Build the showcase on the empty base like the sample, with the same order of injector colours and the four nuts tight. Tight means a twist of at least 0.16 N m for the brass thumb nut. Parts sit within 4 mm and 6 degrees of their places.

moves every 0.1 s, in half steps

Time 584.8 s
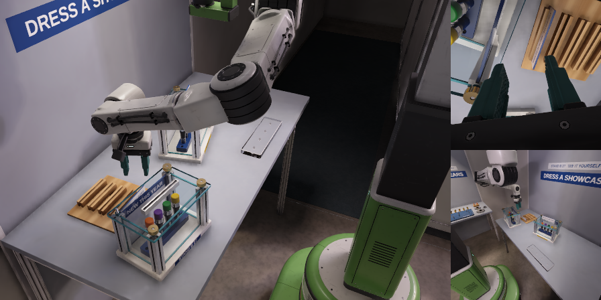C537 R434679458496600508400497494043e501590412

R463526598505486502500e429534532
R462530600507486501500e431538536
R463532598505486502500
R463532598505486502500
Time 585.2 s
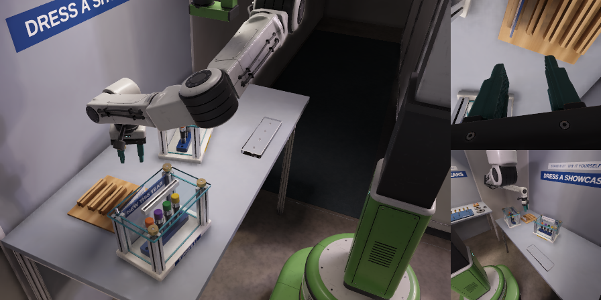C537 R426685479495599511401497484043e486598419

R463532598505486502500
R463532598505486502500
R463532598506486499500
R463532598506486499500e442536563
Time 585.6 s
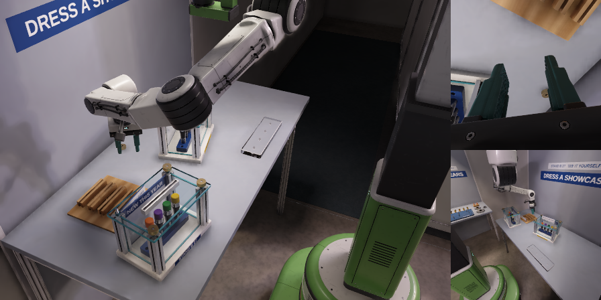C537 R418692500493599515404497473043e473608431

R464532597505486502500e443532567
R463530598505488502500e450534571
R463532598507488501500e454536575
R463532598507486501500
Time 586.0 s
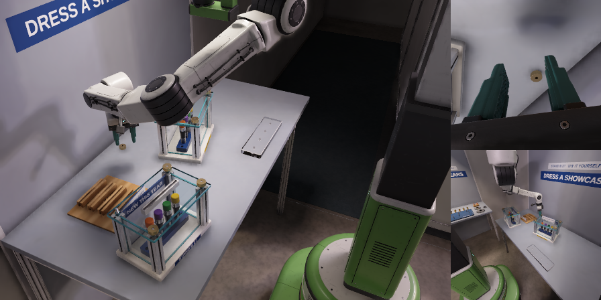C537 R410699521492598518407499464043e461615447

R464530595505486502500
R469526584504488500500
R476522565504490500500
R486512536
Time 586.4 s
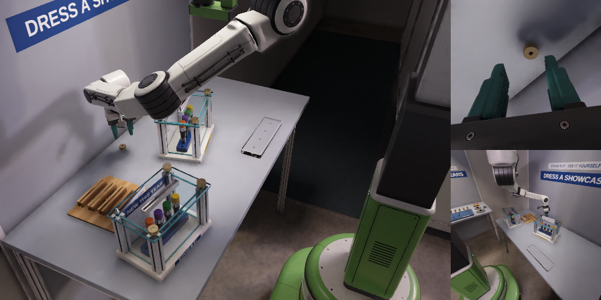C537 R404705539490597521410500456043e455621463

hold
hold
R500498500
R498502501
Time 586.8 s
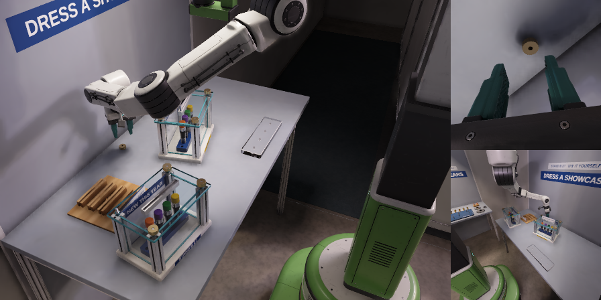C537 R403706540490597521411500455043e454621464

R493514508
R488530512
R486540513
R487542511e497516530
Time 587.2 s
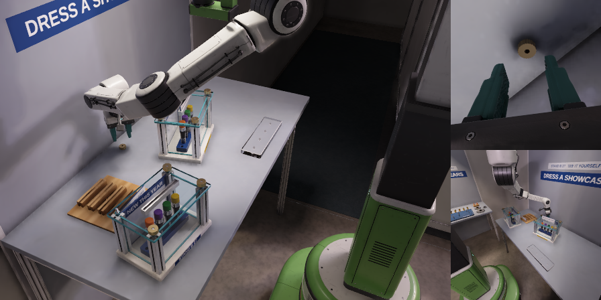C537 R401712543490597521411500455043e454624469

R493544508
R498546505
R498542501
R500536500
